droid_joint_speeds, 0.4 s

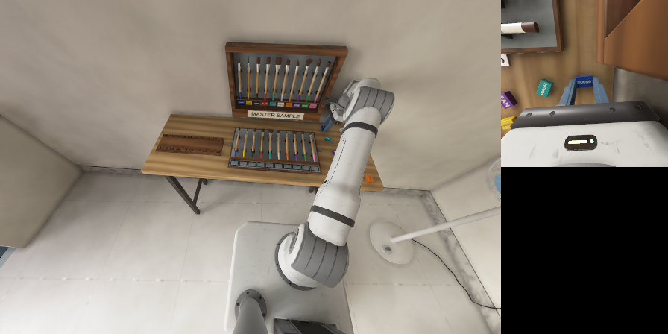R joints 21 61 57 13 67 -119, 725 -205 6, -1 22 -98, 100 4 0, 31. Torso joints 448. Base. Camera -6 155 655, 55 4 -83, 8 -100 0

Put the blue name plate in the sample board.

[-0.01, -0.14, 0.07, 0.00, 0.05, 0.09, 1.00, 0.000, 0.000, 0.000, 0.000]
